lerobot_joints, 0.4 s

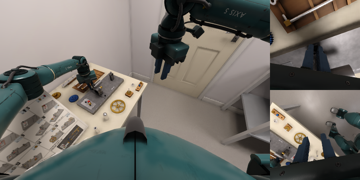R joints 101 33 -82 109 -76 99 -40, 396 -93 343, -1 0 -100, -88 -47 1, 28. L joints 73 26 -96 37 -85 72 36, 590 306 40, -6 -4 -100, 43 -90 1, 9. Torso joints 488. Base. Head 0 50. Camera 108 0 591, 64 0 -77, 0 -100 0
{"right_j1.pos": 100.9, "right_j2.pos": 32.5, "right_j3.pos": -82.5, "right_j4.pos": 108.9, "right_j5.pos": -76.2, "right_j6.pos": 99.4, "right_j7.pos": -39.9, "right_grip.pos": 25, "left_j1.pos": 72.6, "left_j2.pos": 26.5, "left_j3.pos": -96.3, "left_j4.pos": 37.3, "left_j5.pos": -85.4, "left_j6.pos": 72.0, "left_j7.pos": 35.6, "left_grip.pos": 8, "t1.pos": 488.2, "forward.pos": 0.0, "left.pos": 0.0, "turn_left.pos": 0.0, "pan.pos": 0.1, "tilt.pos": 50.1}

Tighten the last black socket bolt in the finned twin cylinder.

{"right_j1.pos": 100.9, "right_j2.pos": 32.5, "right_j3.pos": -82.5, "right_j4.pos": 108.9, "right_j5.pos": -76.2, "right_j6.pos": 99.4, "right_j7.pos": -39.8, "right_grip.pos": 25, "left_j1.pos": 72.3, "left_j2.pos": 28.7, "left_j3.pos": -95.8, "left_j4.pos": 40.5, "left_j5.pos": -85.3, "left_j6.pos": 71.1, "left_j7.pos": 56.6, "left_grip.pos": 22, "t1.pos": 488.3, "forward.pos": -0.3, "left.pos": 0.0, "turn_left.pos": 0.0, "pan.pos": 0.1, "tilt.pos": 50.1}
